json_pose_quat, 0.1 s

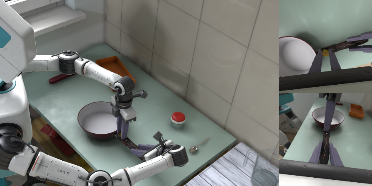R 540 -173 833, -27 76 -59, 94 34 0, 27. L 506 -77 844, 0 0 -100, 17 -99 0, 24. Base. Camera 58 -1187 2093, 32 69 -65, 93 -36 7
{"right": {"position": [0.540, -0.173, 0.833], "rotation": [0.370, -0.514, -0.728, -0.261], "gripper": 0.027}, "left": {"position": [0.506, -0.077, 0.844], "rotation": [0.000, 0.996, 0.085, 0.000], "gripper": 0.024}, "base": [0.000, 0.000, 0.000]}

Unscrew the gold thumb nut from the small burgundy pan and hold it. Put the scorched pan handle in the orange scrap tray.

{"right": {"gripper": 0.000}, "left": {"position": [0.505, -0.076, 0.844], "rotation": [0.000, 0.946, 0.324, 0.000], "gripper": 0.000}}
